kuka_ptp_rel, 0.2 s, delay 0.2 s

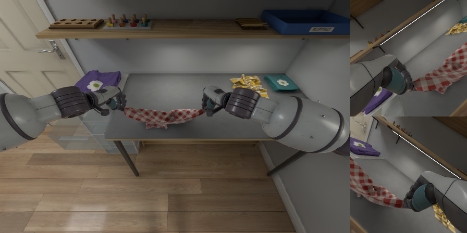R joints 66 57 -63 129 23 -65 61, 645 -152 1015, 28 7 -96, 94 21 29, 0, tips 21 49 154, 30 60 154, 11 62 155. L joints 74 73 -73 127 30 -48 60, 646 268 1015, 27 -7 -96, -94 21 -28, 0, tips 25 -57 152, 30 -75 153, 6 -65 155. Torso joints 523. Base. Head 0 49. Camera 161 0 1494, 66 0 -75, 0 -100 0

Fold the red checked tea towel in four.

R: PTP_REL {A1 1.27, A2 2.80, A3 1.30, A4 2.06, A5 2.40, A6 2.77, A7 -1.61}
L: PTP_REL {A1 1.31, A2 2.98, A3 0.91, A4 1.46, A5 2.77, A6 3.47, A7 -2.93}
